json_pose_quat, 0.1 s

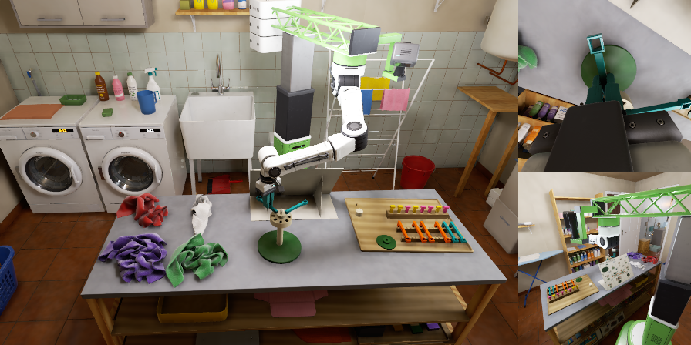R 531 -494 192, 0 0 -100, -23 97 0, 9. Base. Camera 1477 -1005 1074, -74 37 -56, 44 90 0
{"arm": {"position": [0.531, -0.494, 0.192], "rotation": [0.002, -0.118, 0.993, 0.000], "gripper": 0.009}, "base": [0.000, 0.000, 0.000]}

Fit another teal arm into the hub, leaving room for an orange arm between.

{"arm": {"rotation": [0.001, -0.118, 0.993, 0.000], "gripper": 0.024}}
